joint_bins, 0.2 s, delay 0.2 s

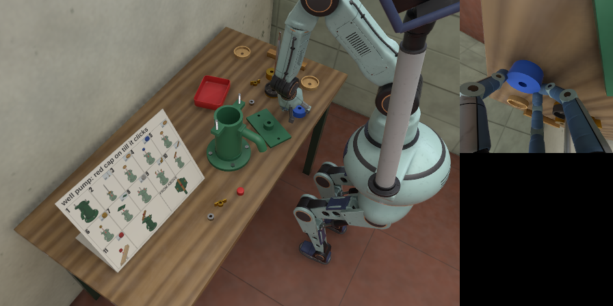R joints -10 32 134 -74 33 82, 300 -64 748, 0 -50 -87, 100 2 -1, 35, tips 0 -58 148, 7 7 147, -7 7 146. Torso joints 210. Base. Camera -79 982 1897, 32 -50 -80, -84 -54 0

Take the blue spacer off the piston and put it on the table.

128 128 128 128 128 128 91 128 124 127 128 129 128 126 129 128 128 128 128 128
